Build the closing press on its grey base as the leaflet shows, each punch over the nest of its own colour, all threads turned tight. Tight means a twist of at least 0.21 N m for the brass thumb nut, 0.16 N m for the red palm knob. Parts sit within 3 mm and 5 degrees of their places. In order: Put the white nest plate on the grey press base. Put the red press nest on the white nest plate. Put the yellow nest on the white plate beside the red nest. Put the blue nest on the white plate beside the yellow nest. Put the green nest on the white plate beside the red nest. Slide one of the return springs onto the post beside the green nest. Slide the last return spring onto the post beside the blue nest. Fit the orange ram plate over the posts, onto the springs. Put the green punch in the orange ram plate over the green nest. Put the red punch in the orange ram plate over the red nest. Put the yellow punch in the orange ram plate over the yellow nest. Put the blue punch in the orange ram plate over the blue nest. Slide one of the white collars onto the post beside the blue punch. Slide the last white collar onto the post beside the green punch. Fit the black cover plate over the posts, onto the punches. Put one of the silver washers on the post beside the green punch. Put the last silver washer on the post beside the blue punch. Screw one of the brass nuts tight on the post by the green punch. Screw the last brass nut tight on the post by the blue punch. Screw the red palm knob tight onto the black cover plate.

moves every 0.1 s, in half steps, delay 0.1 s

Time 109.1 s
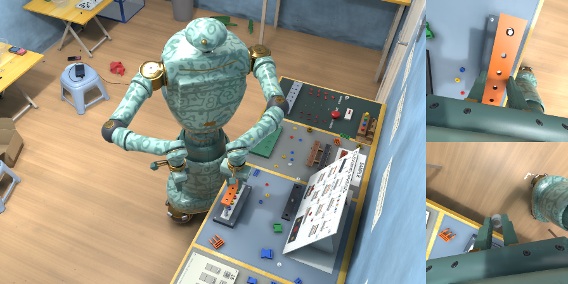C547 R464839507500600500466500594018e400793540 L519839509499600500408499540035e562784568

L501516503
L501526503
L499534502
L500530500
L500520500
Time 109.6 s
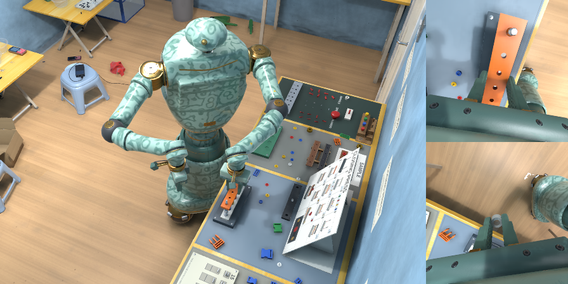C547 R464839507500600500466500594018e400793540 L519847509499600500408499540035e562789568

L501510503
L501502503
hold
hold
L500498500
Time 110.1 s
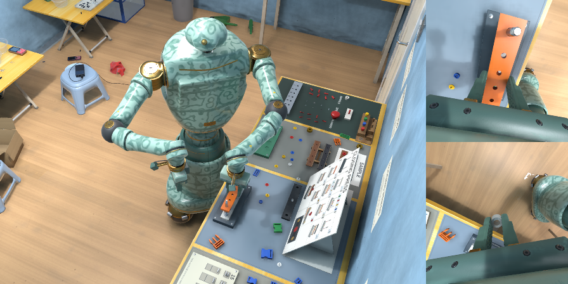C547 R464839507500600500466500594018e400793540 L519850509499600500408500540035e561790568

hold
hold
hold
hold
L501498503500500500510
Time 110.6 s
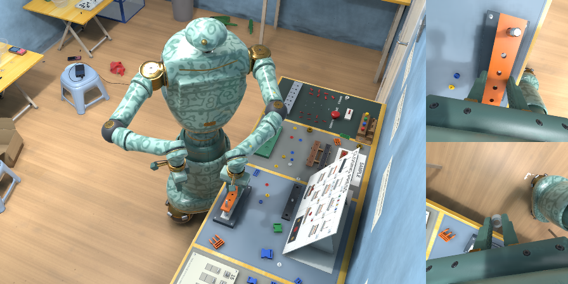C547 R464839507500600500466500594018e400793540 L519850509499600500408499540035e561790568

L501498503500500500508
hold
hold
L500492500
L502478501
L518470504501498498500
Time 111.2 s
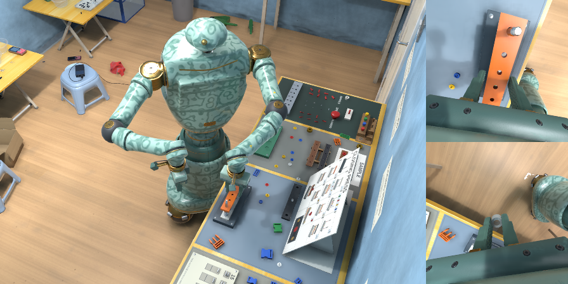C547 R464839507500600500466500594018e400793540 L519849509499600500408499540043e562790568

L545470511500496500500
L571478523500494500500
L587484536500492500500
L593488547500490500500
L594492555500490500500
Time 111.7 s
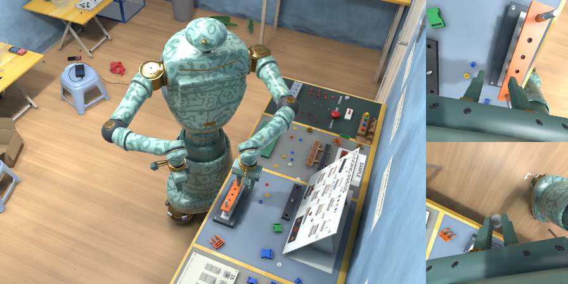C547 R464839507500600500466500594018e400793540 L533843514500600500407500536043e576786572

L594496559500492500500
L591498562502492501500
L588500563503492499500
L588500563503492499500
L587500565502492501500
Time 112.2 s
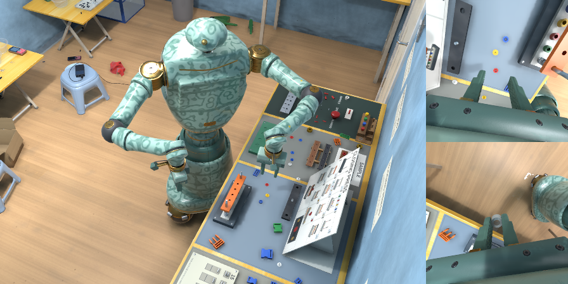C547 R464839507500600500466500594018e400793540 L558841529500600499404500528043e601785588

L587502567502492501500
L586502568501492498500
L586502568501492498500
L587502567502492501500
L586504568502492501500
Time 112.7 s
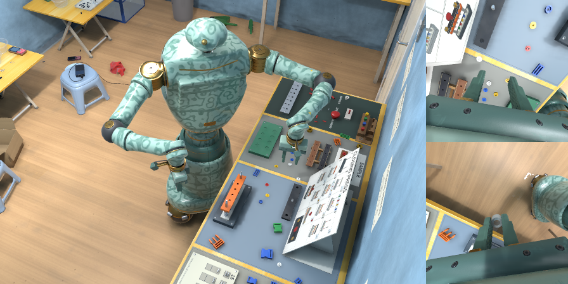C547 R464839507500600500466500594018e400793540 L581842547500600499402500521043e618785611

L583504569500494500483
L582504567501494498500
L582504567503492499500
L583504569502492501500
L583504569500492500500
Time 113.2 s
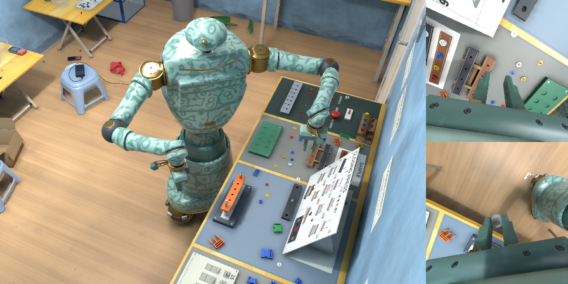C547 R464839507500600500466500594018e400793540 L602843564500600499401500515026e625784636

L583504569501492498500
L581504569501494498500
L581506569500494500500
L581506569500492500500
L583506569500492500500
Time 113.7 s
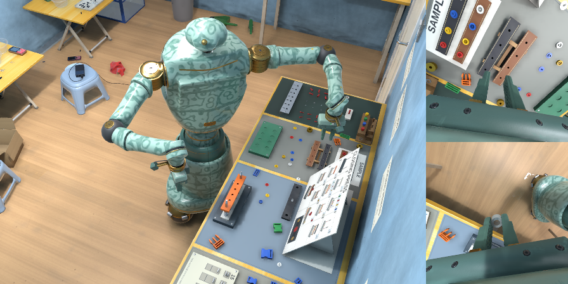C547 R464839507500600500466500594018e400793540 L627845584500600499400500507026e624781657

L583506569501492498500
L581506569501492498500
L581508569500492500500
L581510569500494500500
L581510569501494498500e496506520
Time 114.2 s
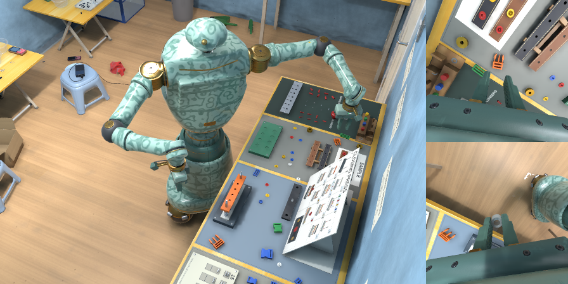C547 R464839507500600500466500594018e400793540 L650847603499600499400499500026e621778669

L580510566501492498500e496506509
L581512564499492497500e500500500
L582514567501492498500e504504491
L579516563500494500500
L573518556501494498500
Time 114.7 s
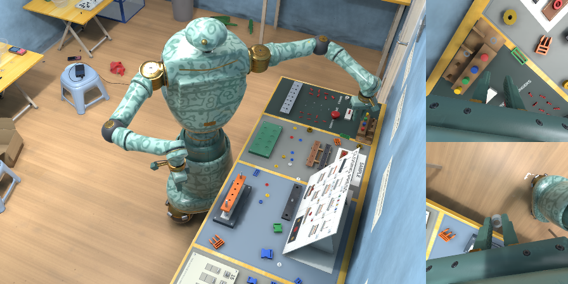C547 R464839507500600500466500594018e400793540 L673850622499600499400499493026e621779670

L560522546501494498500
L540520529
L521516516501498498500
hold
hold
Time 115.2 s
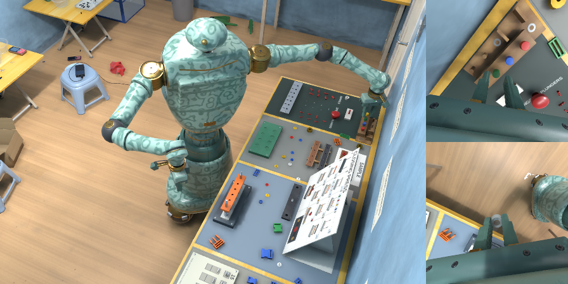C547 R464839507500600500466500594018e400793540 L687856633499600499401499489026e623782662

hold
hold
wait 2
L498500499
hold
hold
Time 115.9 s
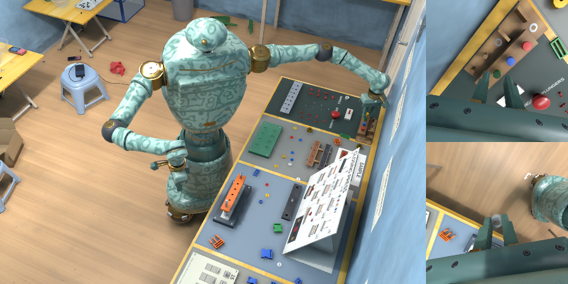C547 R464839507500600500466500594018e400793540 L687856632500600499401500489026e623782662

hold
L499510502
L499524502
L499526502
L499522502501500498500
L499512502
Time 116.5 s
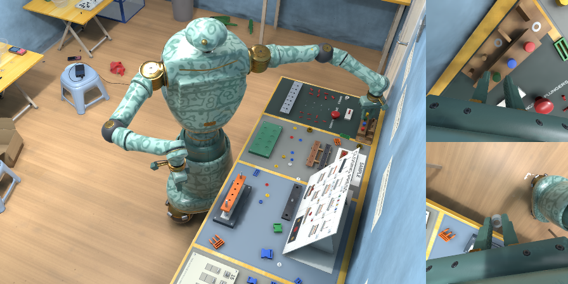C547 R464839507500600500466500594018e400793540 L687860633500600499401500489026e624783661

hold
hold
L500500500500500500474
hold
hold
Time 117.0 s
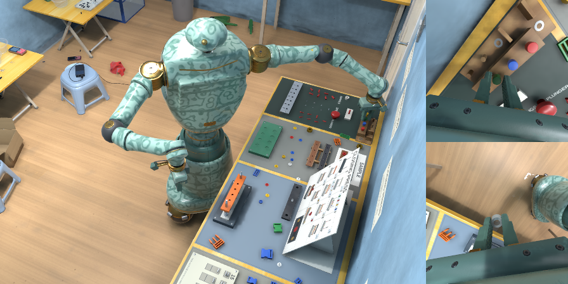C547 R464839507500600500466500594018e400793540 L687862633501600500401501489015e624783661

hold
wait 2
L500480500
L498458499
L491448496
L480446487
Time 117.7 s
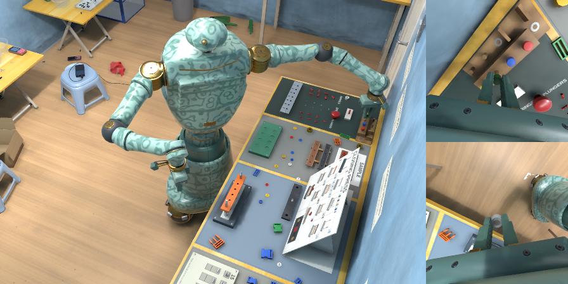C547 R464839507500600500466500594018e400793540 L687858633501600500401501489014e623782663

L456450470
L433458453499500502500
L420464443
L416470439e493498521
L415476436
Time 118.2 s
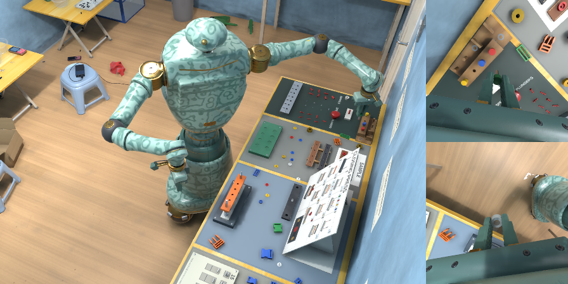C547 R464839507500600500466500594018e400793540 L671844621501600500401501489014e620778672

L417480435
L415484434
L413484433
L415486434
L413488433
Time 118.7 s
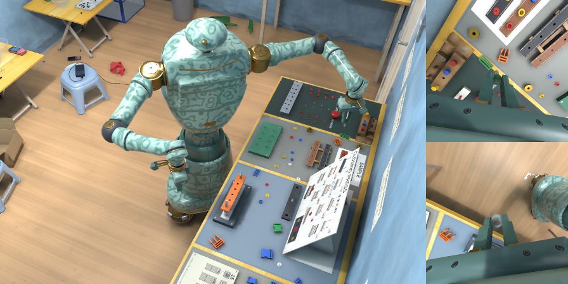C547 R464839507500600500466500594018e400793540 L649839604501600500401501489014e620778672

L414488432
L415488434
L417490435
L417490435
L415490434
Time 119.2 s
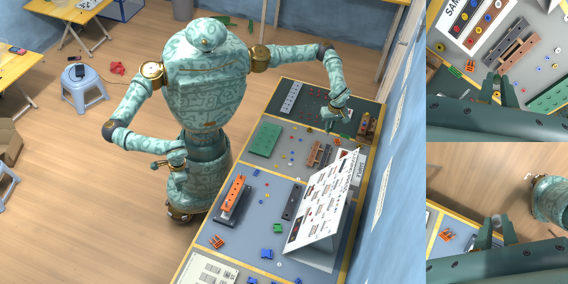C547 R464839507500600500466500594018e400793540 L625836585501600500401501489014e624780660

L415490434e506508422
L417490435e502502420
L417490435
L416492437
L415492436
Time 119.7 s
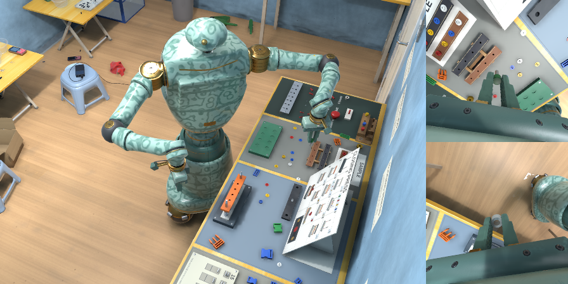C547 R464839507500600500466500594018e400793540 L605834569501600500401501489014e625782638

L415492436
L416494437
L415494436
L414494438
L413496440
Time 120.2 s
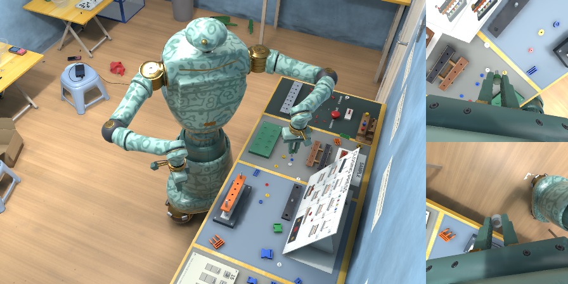C547 R464839507500600500466500594018e400793540 L579832549501600500401501489014e619782613

L413496440
L411496439
L412498442
L411498443
L410500445
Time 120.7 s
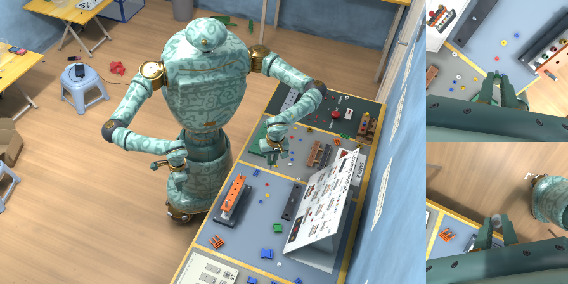C547 R464839507500600500466500594018e400793540 L555832532501600500401501489014e603781590

L407502448
L407504453
L410508460
L419512471
L441518485e452518481
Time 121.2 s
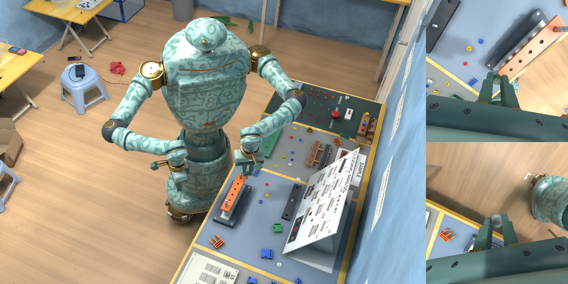C547 R464839507500600500466500594018e400793540 L530833520501600500401501489014e581780574

L467518496e475520491
L488512501
hold
hold
hold
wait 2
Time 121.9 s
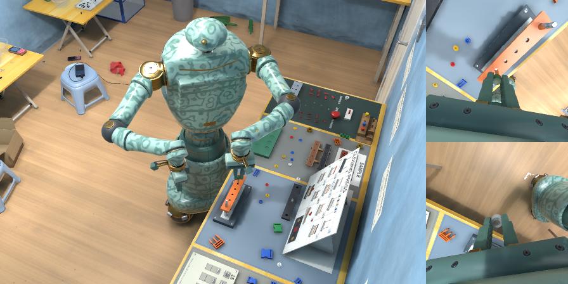C547 R464839507500600500466500594018e400793540 L523836518500600499401500489014e574783571

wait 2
L501500503
L500504504
L499508506
L500510504
L500508504
L499508502
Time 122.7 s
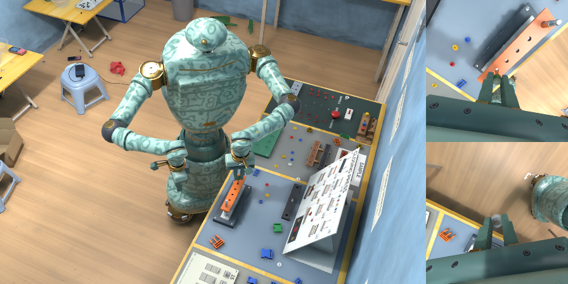C547 R464839507500600500466500594018e400793540 L523838519500600500401500489014e574784571

L500510500
L500510500
L499510502
L501510503
L499510502
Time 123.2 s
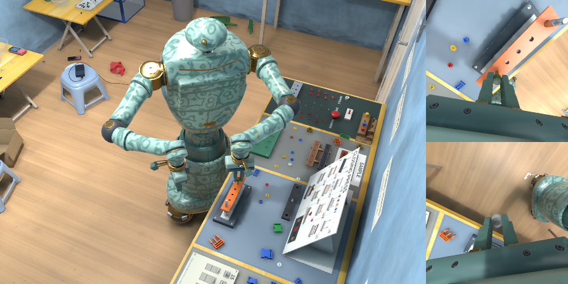C547 R464839507500600500466500594018e400793540 L523841519500600500401500489014e574786571

L500508500
L500508500
L499510502
L501510503
L501510503
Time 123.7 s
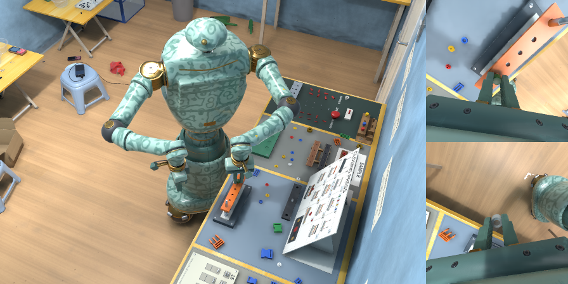C547 R464839507500600500466500594018e400793540 L523844519500600500401500489014e574788571

L500510500
L500508500
L499506502
hold
hold
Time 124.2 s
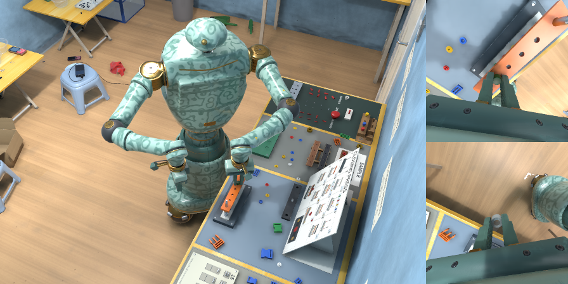C547 R464839507500600500466500594018e400793540 L523846519500600500401500489014e574790572

L500500500500500500510
L500500500500500500509
L499496502
L502478501
L508458501
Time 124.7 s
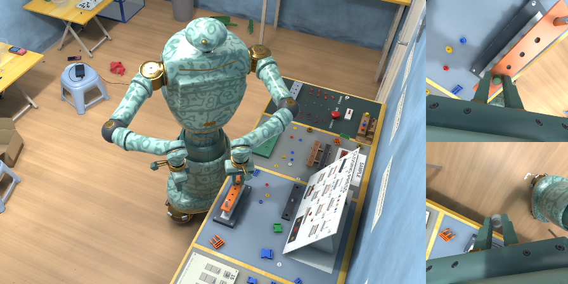C547 R464839507500600500466500594018e400793540 L523847519500600500401500489023e574790572

L532444501
L559440504
L583452515
L595468527
L598480535
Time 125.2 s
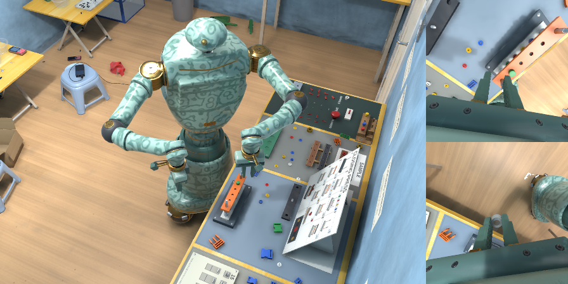C547 R464839507500600500466500594018e400793540 L535834521500600499401500489023e584782575

L598486541
L595494546
L597498552e569508566
L596502555e565512570
L593504556
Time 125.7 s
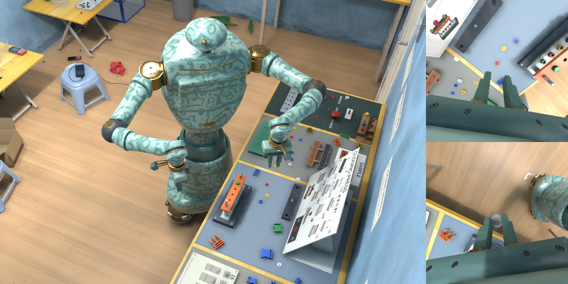C547 R464839507500600500466500594018e400793540 L559830530500600499401500489023e604781591

L591506557
L592508560
L589510561
L589510561503500499503
L588512563
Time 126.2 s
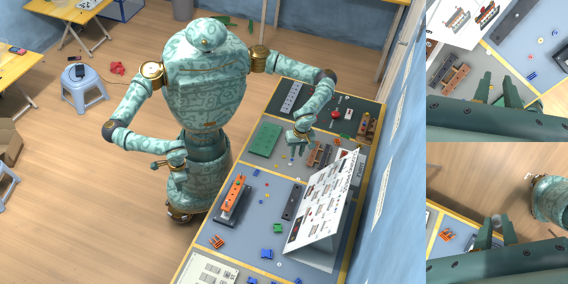C547 R464839507500600500466500594018e400793540 L587832548500600499401500489023e619783613

L586512562
L585512564
L583514565
L583516565
L585514564
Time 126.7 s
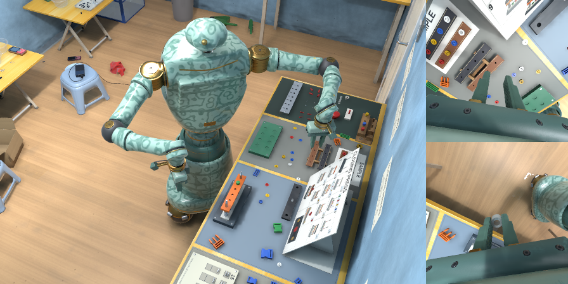C547 R464839507500600500466500594018e400793540 L611836565500600500401500489026e625784636

L585516566
L583516565
L585518566
L583518565
L583518565
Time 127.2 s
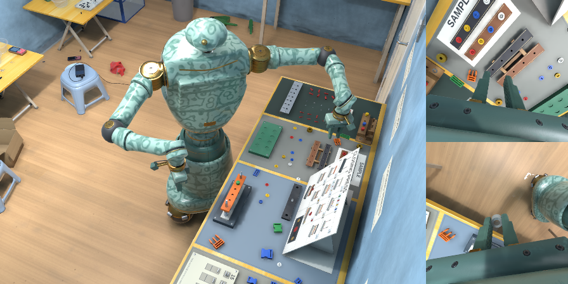C547 R464839507500600500466500594018e400793540 L634841583500600500401500489026e625782655

L583520565
L581520564
L582522562
L584522563
L583524560
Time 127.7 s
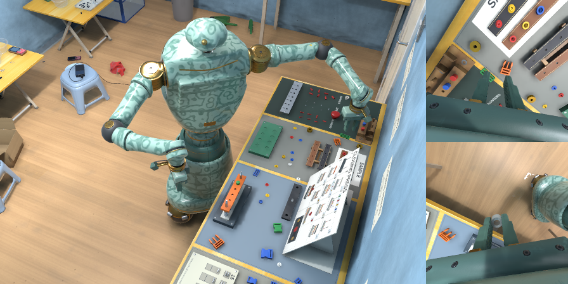C547 R464839507500600500466500594018e400793540 L655846599500600500401500489026e623780663

L578524556
L572524549
L553520534
L532518521
L514510508
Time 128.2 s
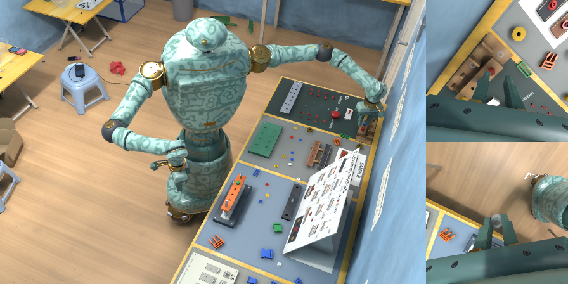C547 R464839507500600500466500594018e400793540 L678853615500600500401500489026e624782660

L504502502
hold
hold
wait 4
L497514501
L496530500
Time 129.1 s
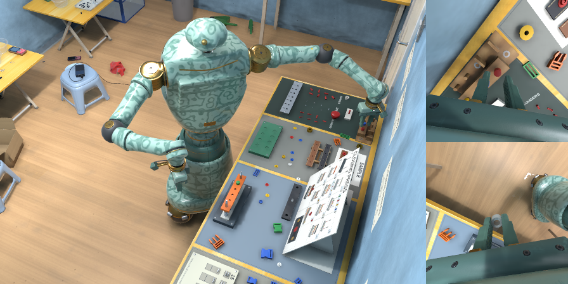C547 R464839507500600500466500594018e400793540 L679855616500600500401500489026e624782659

L498532499
L500526500
L499514502
hold
hold
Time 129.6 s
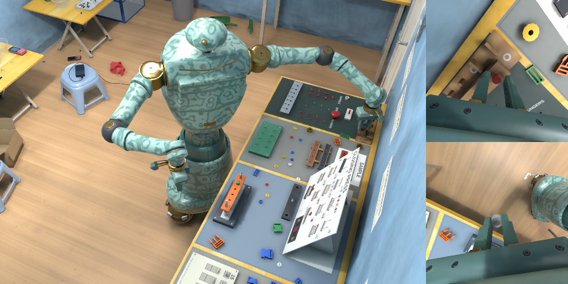C547 R464839507500600500466500594018e400793540 L679862616500600500401500489026e624784657

L500500500500500500474
hold
hold
hold
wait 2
L500480500
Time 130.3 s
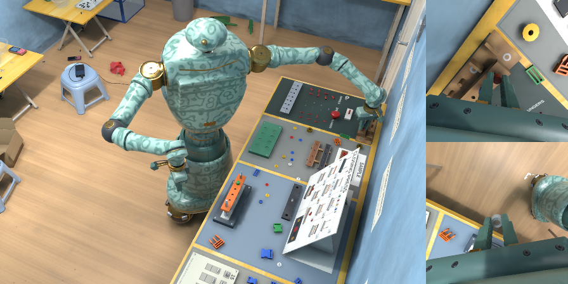C547 R464839507500600500466500594018e400793540 L679862615500600500401500489014e624784657

L498460499
L491448496
L479446488
L455452469
L431458452
